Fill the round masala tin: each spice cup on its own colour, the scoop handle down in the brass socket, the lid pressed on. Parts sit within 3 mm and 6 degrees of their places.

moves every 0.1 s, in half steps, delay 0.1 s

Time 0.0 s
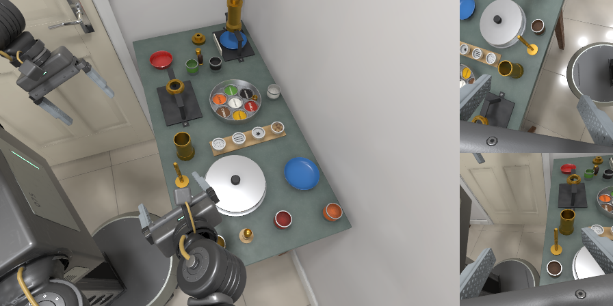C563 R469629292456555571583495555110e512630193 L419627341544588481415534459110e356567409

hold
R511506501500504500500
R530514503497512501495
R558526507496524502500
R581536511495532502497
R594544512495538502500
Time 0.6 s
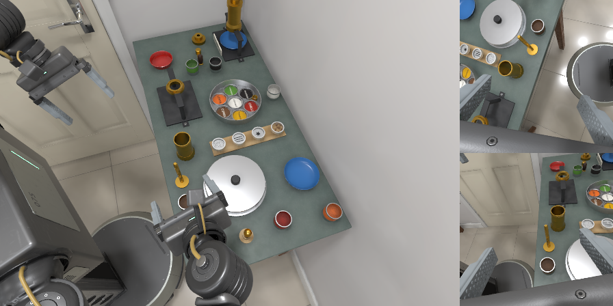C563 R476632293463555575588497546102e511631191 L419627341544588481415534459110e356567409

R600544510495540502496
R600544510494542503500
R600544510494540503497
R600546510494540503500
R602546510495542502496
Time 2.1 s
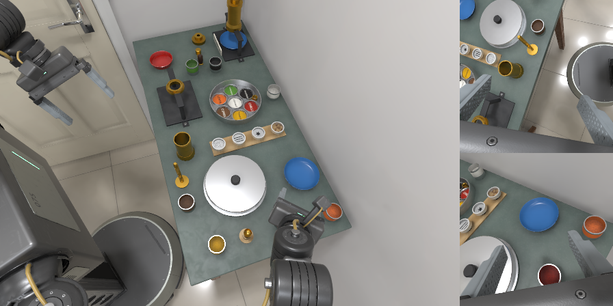C563 R548665299534567566588503452078e513640198 L419627341544588481415534459110e356567409

R599546508495542502500
R602552507495542502496
R597554504495540502500
R588560504495540502500
R574564503495536502500
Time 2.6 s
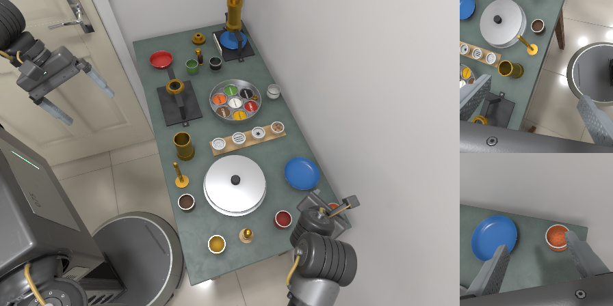C563 R571677300551571548567502426071e517645211 L419627341544588481415534459110e356567409

R557570505496528500500
R539566504497518501500
R520554502
R509532500
R502514501
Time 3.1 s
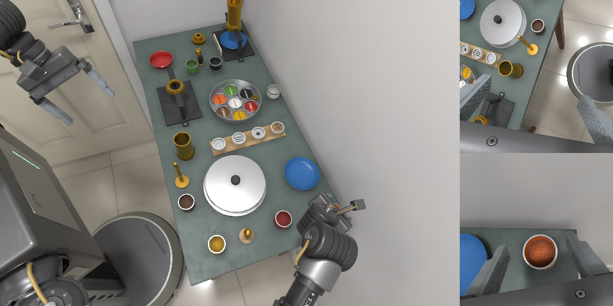C563 R582692301557573536554500416071e518651219 L419627341544588481415534459110e356567409

hold
hold
R499500502
R500500500500500500497
R500508500
R500518500
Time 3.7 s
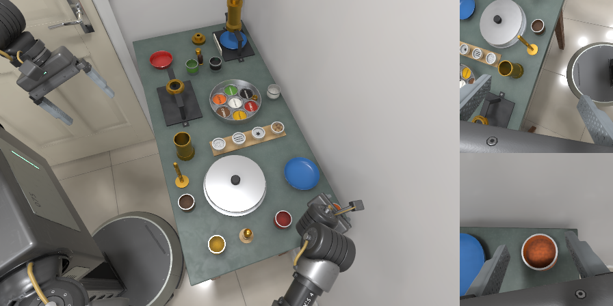C563 R582693301558573537554500416071e517652219 L419627341544588481415534459110e356567409

R499528502
R501528503
R501520503
R500510500
R500502500501500498497
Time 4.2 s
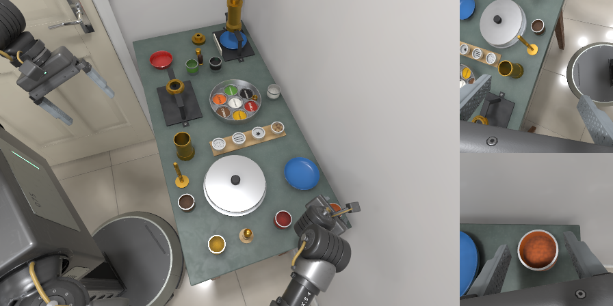C563 R582699301558573536554500416068e517654219 L419627341544588481415534459110e356567409

R498500499501500498497
hold
R500498500
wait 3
R500500500500500500478
hold
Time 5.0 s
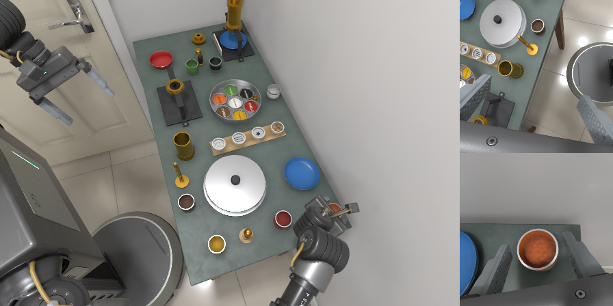C563 R582699301558573537554500416065e516655219 L419627341544588481415534459110e356567409

hold
hold
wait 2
R499494502500498500493
R499476502500496500500
R494450506500494500500
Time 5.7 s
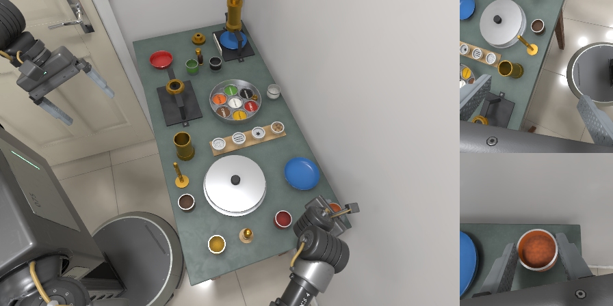C563 R582699301558573537554500416049e516655219 L419627341544588481415534459110e356567409

R481424521500488500504
R464414544500482500500
R444430571499480502500
R431456590499480502500
R423482599500480500500
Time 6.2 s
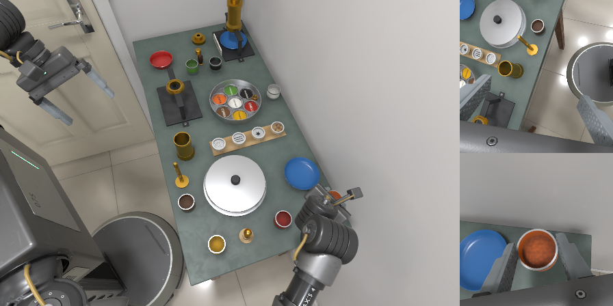C563 R577685307554572542561500421049e519648223 L419627341544588481415534459110e356567409

R422494601500482500500
R420500602500482500500
R422498601500484500500e503488573
R421500600500482500500e500484573
R421498600500484500500
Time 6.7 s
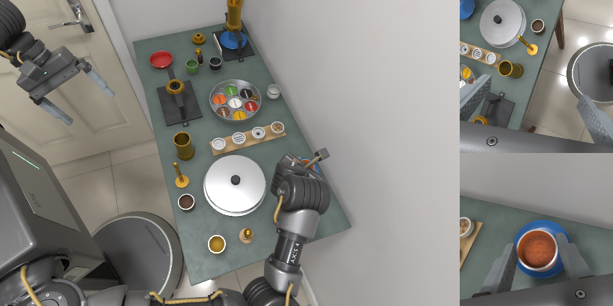C563 R557681333546573550574500432049e520648240 L419627341544588481415534459110e356567409

R421500600500482500500
R421500600500482500500
R422500598500482500500
R422500598500484500500
R422500598500484500500
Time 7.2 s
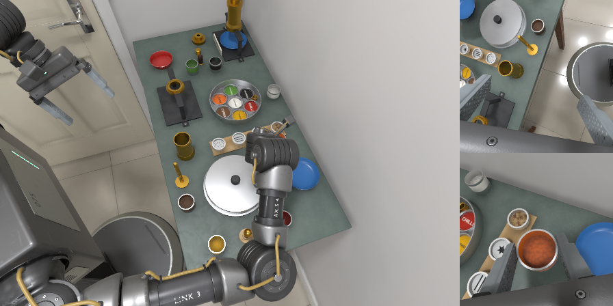C563 R538681357539573557583500444049e517647259 L419627341544588481415534459110e356567409

R421498600502484501500
R419498599502484501500
R420498597500482500500
R419498599500482500500
R422500598500484500500
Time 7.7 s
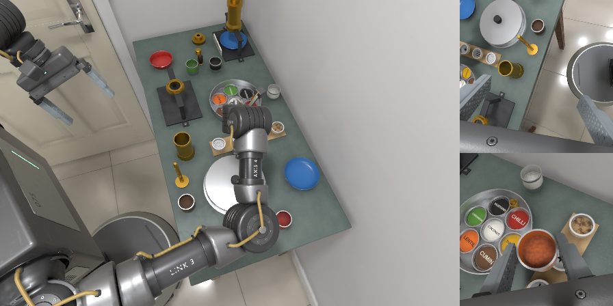C563 R519681381530573561590500456049e510645280 L419627341544588481415534459110e356567409

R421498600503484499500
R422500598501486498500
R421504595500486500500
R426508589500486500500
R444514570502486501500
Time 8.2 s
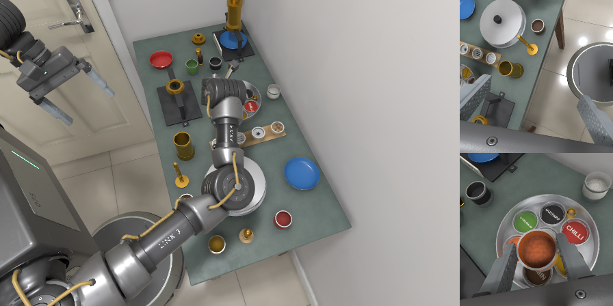C563 R500681405522573564595500467049e497642300 L419627341544588481415534459110e356567409

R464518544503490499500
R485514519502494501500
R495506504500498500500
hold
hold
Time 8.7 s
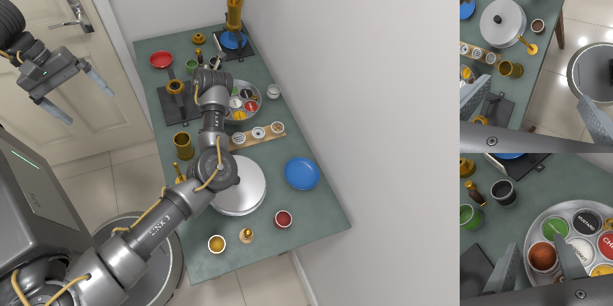C563 R491684415517573566597500474043e489641308 L419627341544588481415534459110e356567409

hold
R518500485500508500503
R539500467500518500508
R567500446500530500500
R580500435500536500504
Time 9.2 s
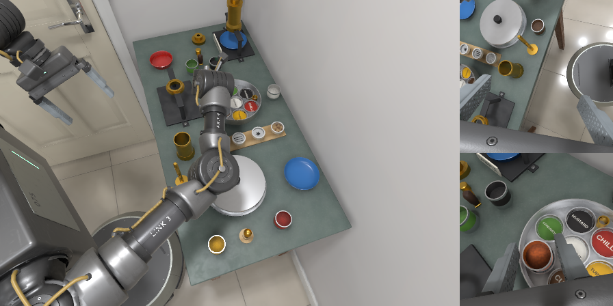C563 R494684412521573565595500469051e491642306 L419627341544588481415534459110e356567409

R589498428500542500500
R588498426500542500505
R588500426500542500500
R592502423500540500505
R592506423500540500500
